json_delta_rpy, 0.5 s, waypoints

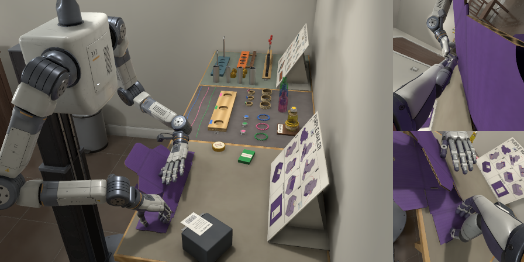R 316 -193 837, 1 1 -100, 71 70 1, 40, tips 15 18 124, 21 73 125, 4 73 125, -12 75 122, -27 77 109. L 359 10 853, 31 -40 -86, 20 91 -35, 29, tips 54 -105 74, 27 -144 97, 5 -154 102, -18 -145 98, -40 -122 85. Base. Camera 675 -1060 1765, -19 83 -53, 98 20 -3

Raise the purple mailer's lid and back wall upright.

{"right": {"position": {"x": -0.9, "y": -0.6, "z": -11.0}, "rotation": {"roll": 0.3, "pitch": -0.3, "yaw": 0.2}, "grip": 0.26, "thumb": {"thumb_x": 0.0, "thumb_y": 4.0, "thumb_z": 0.0}, "index": {"index_x": 0.0, "index_y": -0.9, "index_z": 0.0}, "middle": {"middle_x": 0.0, "middle_y": 0.7, "middle_z": 0.0}, "ring": {"ring_x": -0.1, "ring_y": 0.4, "ring_z": 0.0}, "little": {"little_x": 0.1, "little_y": -0.7, "little_z": 0.2}}, "left": {"position": {"x": 14.4, "y": 8.9, "z": -11.0}, "rotation": {"roll": 0.2, "pitch": -0.3, "yaw": -0.1}, "grip": 0.33, "thumb": {"thumb_x": 5.6, "thumb_y": 3.2, "thumb_z": 1.9}, "index": {"index_x": 0.0, "index_y": -0.1, "index_z": -0.1}, "middle": {"middle_x": 0.1, "middle_y": 0.8, "middle_z": -0.3}, "ring": {"ring_x": 0.2, "ring_y": 0.6, "ring_z": 0.6}, "little": {"little_x": -0.1, "little_y": 0.0, "little_z": 0.0}}}
